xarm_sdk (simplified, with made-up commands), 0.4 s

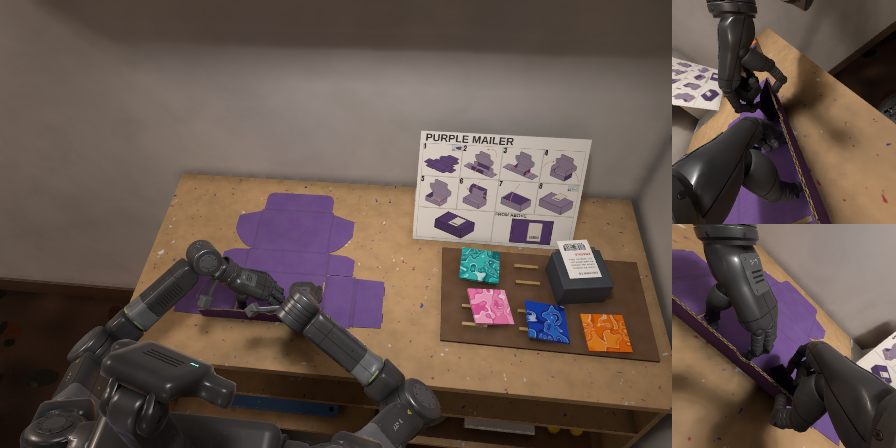R 473 -76 48, 0 0 -100, 99 13 0, 18, tips 16 22 106, 17 67 106, 6 44 69, -10 40 61, -21 39 56. L 493 35 17, 1 0 -100, -3 100 0, 62, tips 15 -9 125, 21 -85 125, 4 -85 125, -13 -86 121, -27 -88 109. Base. Camera -199 -300 1241, 62 11 -77, 12 -99 -5
right.set_servo_cartesian([472.9, -76.3, 48.2, 179.9, 0.1, 97.5])
right.set_gripper_position(157)
right.move_thumb(16.1, 22.4, 106.1)
right.move_index(17.5, 66.5, 106.3)
right.move_middle(6.3, 43.6, 68.9)
right.move_ring(-9.9, 39.7, 61.1)
right.move_little(-20.7, 39.1, 55.5)
left.set_servo_cartesian([493.5, 35.2, 17.2, 180.0, 0.3, -178.0])
left.set_gripper_position(545)
left.move_thumb(14.9, -8.7, 124.6)
left.move_index(20.9, -85.1, 125.4)
left.move_middle(4.1, -85.4, 125.0)
left.move_ring(-12.7, -86.2, 121.4)
left.move_little(-27.3, -88.2, 109.1)
base.move(0.0, 0.0, 0.0)

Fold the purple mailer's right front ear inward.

right.set_servo_cartesian([475.5, -76.8, 46.8, 180.0, 0.1, 97.5])
right.set_gripper_position(78)
right.move_thumb(17.2, 28.1, 104.9)
right.move_index(18.6, 60.1, 105.0)
right.move_middle(6.3, 43.7, 64.0)
right.move_ring(-9.8, 40.7, 57.3)
right.move_little(-20.8, 40.1, 52.8)
left.set_servo_cartesian([496.2, 35.0, 15.8, 180.0, 0.3, -178.0])
left.set_gripper_position(582)
left.move_thumb(16.7, -9.2, 123.9)
left.move_index(21.4, -89.1, 124.5)
left.move_middle(3.3, -88.7, 126.8)
left.move_ring(-12.9, -86.2, 121.2)
left.move_little(-27.2, -88.2, 109.1)
base.move(0.0, 0.1, 0.0)
